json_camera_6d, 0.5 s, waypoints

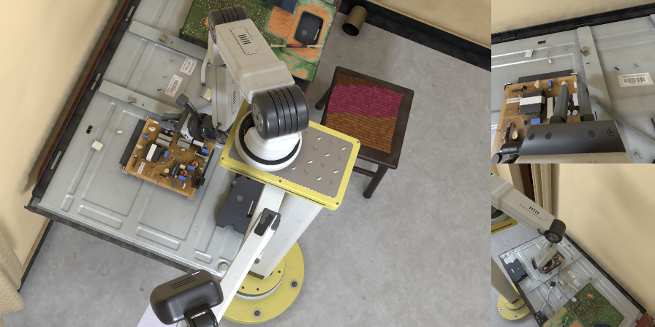R -211 -114 2032, -86 -16 49, 38 -85 38, 15. Camera 1963, 14 -35 -93
{"arm": {"position": [-0.211, -0.114, 2.032], "rotation": [-0.354, -0.506, -0.787, 0.376, -0.847, 0.375], "gripper": 0.015}}

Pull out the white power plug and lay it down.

{"arm": {"position": [-0.213, -0.105, 2.055], "rotation": [-0.355, -0.505, -0.786, 0.375, -0.848, 0.375], "gripper": 0.015}}
